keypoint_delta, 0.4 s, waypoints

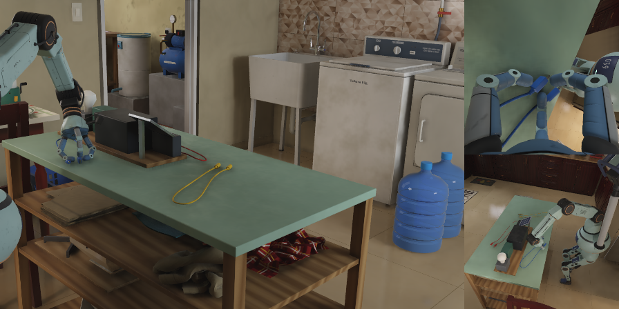R -480 552 1770, 26 76 -59, -64 -33 -70, 30, tips 0 -23 132, 20 11 133, -20 12 132. Base. Camera 565, 1 28 96, 100 -3 0

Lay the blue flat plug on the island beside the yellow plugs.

R500500498495498496506504507t500504499i495497497m505497498 B500501500
